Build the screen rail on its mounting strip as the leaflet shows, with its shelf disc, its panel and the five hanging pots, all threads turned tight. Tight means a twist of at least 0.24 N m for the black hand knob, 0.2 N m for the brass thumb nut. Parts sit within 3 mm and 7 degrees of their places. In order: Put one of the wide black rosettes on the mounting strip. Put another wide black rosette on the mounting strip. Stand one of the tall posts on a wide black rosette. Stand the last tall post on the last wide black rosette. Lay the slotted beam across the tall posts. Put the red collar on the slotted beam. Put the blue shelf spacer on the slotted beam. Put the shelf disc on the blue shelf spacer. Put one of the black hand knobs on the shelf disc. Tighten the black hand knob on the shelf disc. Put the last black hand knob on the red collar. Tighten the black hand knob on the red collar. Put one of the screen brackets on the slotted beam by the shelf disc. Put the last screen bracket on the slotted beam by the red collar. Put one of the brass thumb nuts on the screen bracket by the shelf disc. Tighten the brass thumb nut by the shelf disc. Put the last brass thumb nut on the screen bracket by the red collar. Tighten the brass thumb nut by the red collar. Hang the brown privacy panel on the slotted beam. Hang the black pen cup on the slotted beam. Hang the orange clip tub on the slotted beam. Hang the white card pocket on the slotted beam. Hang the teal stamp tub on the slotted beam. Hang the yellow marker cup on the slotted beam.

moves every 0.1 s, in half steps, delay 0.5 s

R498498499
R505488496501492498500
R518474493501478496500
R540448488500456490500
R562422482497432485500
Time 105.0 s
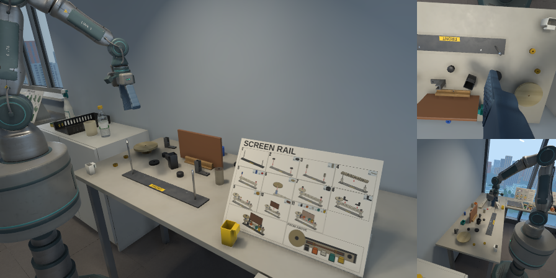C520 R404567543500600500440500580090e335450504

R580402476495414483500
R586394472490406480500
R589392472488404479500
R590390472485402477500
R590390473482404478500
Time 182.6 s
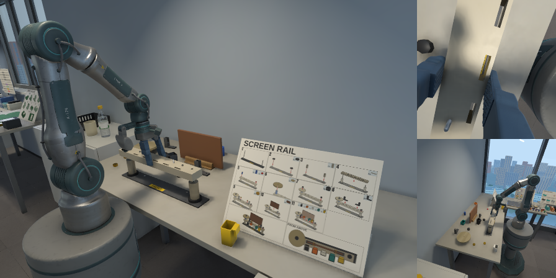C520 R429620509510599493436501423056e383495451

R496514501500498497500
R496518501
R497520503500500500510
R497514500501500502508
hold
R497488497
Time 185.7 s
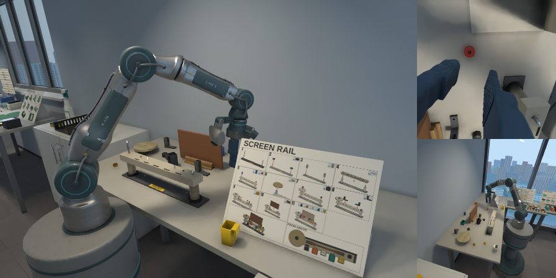C520 R513621487486598490420482442039e439514468

hold
hold
R497508501
R498522499
R498540499
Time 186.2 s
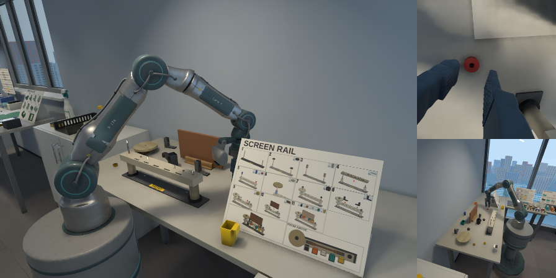C520 R515637487486598489420482443039e447521470

R500548500
R499544502
R501530503
R501516503
R501506503
hold
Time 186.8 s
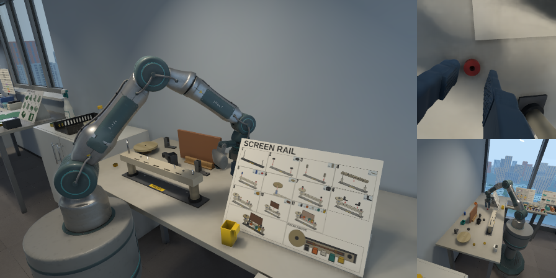C520 R515642487486598489420482443039e449523470

hold
R499504502500500500481
hold
R497502501
hold
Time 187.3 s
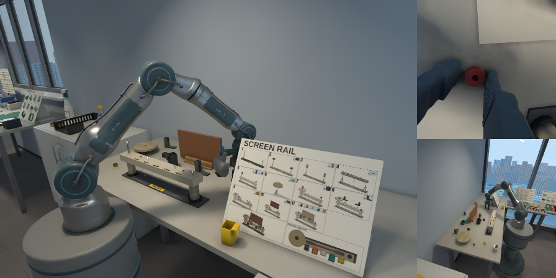C520 R515649487486599490420483443038e452526472

hold
hold
R497498501499500502492
hold
R497498501500500500500
hold
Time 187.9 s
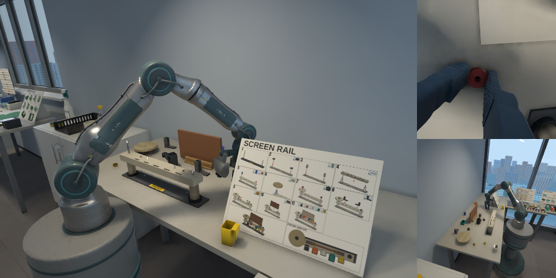C520 R515650487486599490420483443026e452526472

hold
R498490499
R498478499
R496448499
R493418500
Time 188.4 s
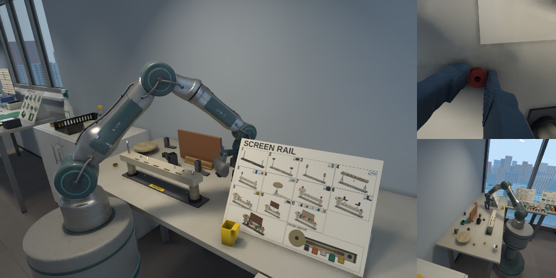C520 R515649487486598490420483443026e453527472

R490386501500502500500
R490370501
R488362499
R484364499500502500500
R464380496500506500500
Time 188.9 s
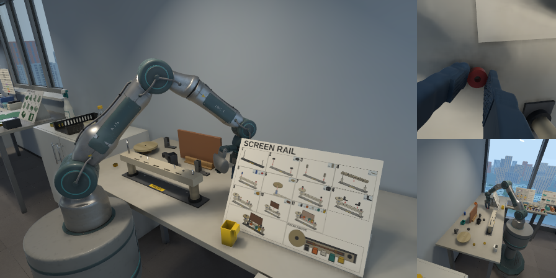C520 R515643487486598490420483443026e451524471

R441404492499510502500
R404444487499516502500
R380478486499518502500
R367508483500520500500
R370528485499522502500
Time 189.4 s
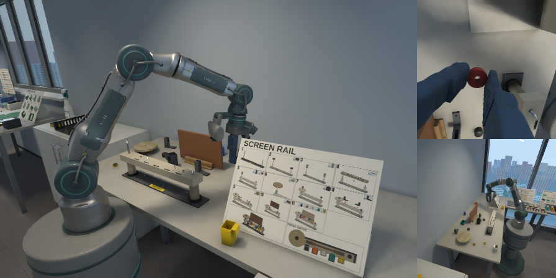C520 R512610487487599490419483444026e437513467

R387544486501520503500
R411550489501514503500
R445540492499508502500
R474526497
hold
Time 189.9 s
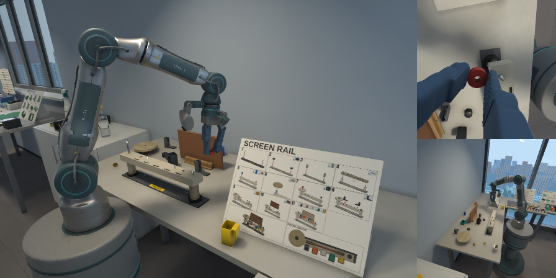C520 R486602483486599492411484457026e415501461

hold
R498498499
hold
hold
hold
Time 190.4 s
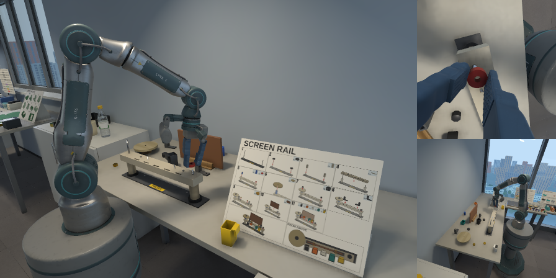C520 R470612481484598493408482466026e404498458

R498500499
R500504500
R500510500
R500514500
R497514501
R497514501
R498510499
R498508499
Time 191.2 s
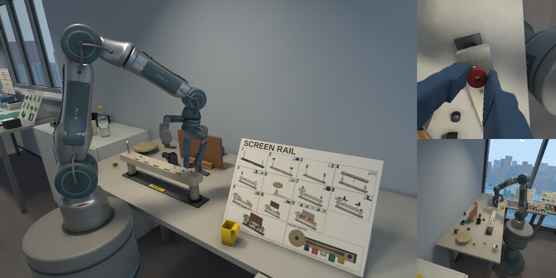C520 R470613482484598493408482465026e405498458

hold
hold
hold
R498500499
R498504499
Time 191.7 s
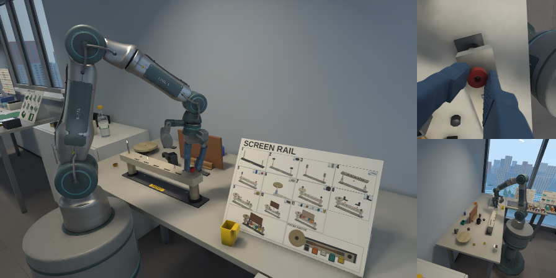C520 R470616482484598493408482466026e407498459

R498510499
R498512499500500500510
R496506499
R496494501
R497472503
R500452513501502498503
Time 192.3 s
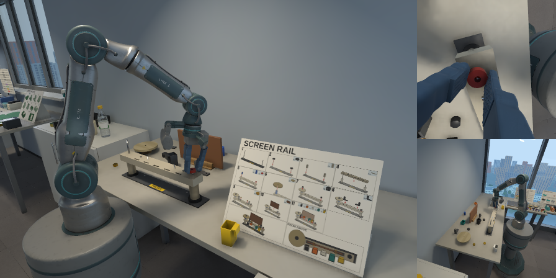C520 R470618482484598493408482465026e408499459

R508440539501504498500
R516438571501506496500
R529450604499506496500
R534464624500508494500
R537474633502508494500
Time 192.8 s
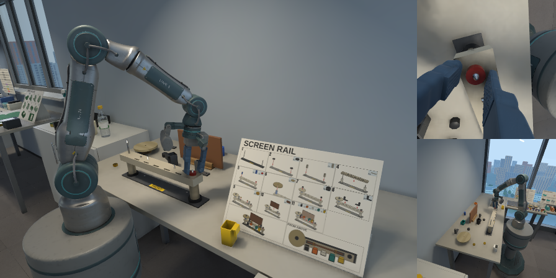C520 R470618482484598493408482465036e407499459

R536476633504510493500
R538476633504510493500
R538480634504510493500
R539486635503508495500
R539492636503508495500
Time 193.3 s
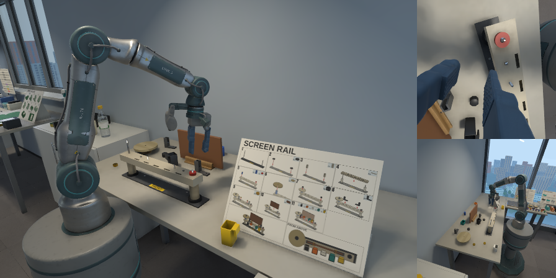C520 R476604502487599494406486470039e409499464

R539498637504510493500
R538502636504510493500
R538516629505510493500
R537536620505508493500
R531564606503506494500
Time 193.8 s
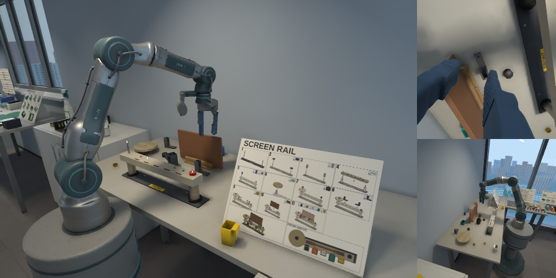C520 R487599540492600496403492479039e423510485

R528586595503506494500
R524600580505506495500
R521596565504506496500
R514572542
R508546521502502498500
